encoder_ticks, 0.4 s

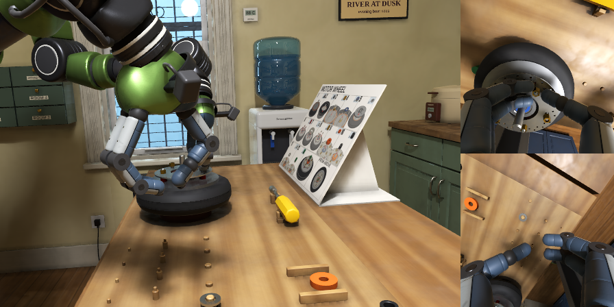R joints 33 -3 107 36 -86 119, 444 -382 169, 0 0 -100, -85 -52 0, 16, tips 0 -17 130, 12 16 131, -12 16 131. L joints -25 8 85 33 -71 121, 485 -26 108, -1 1 -100, 19 -98 -1, 9, tips 0 14 130, 12 -13 130, -12 -12 131. Torso joints 837. Base. Camera 486 -800 284, 7 98 -18, 100 -8 -4
2424,2018,3269,2452,1071,3400,16,0,-17,130,12,16,131,-12,16,131,1769,2135,3019,2425,1238,3425,9,0,14,130,12,-13,130,-12,-12,131,837,0,0,2048

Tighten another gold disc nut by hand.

2424,2019,3268,2452,1071,3400,16,0,-17,130,12,15,131,-12,16,131,1752,2111,3048,2356,1330,3582,10,0,14,130,12,-13,131,-12,-12,131,837,0,0,2048
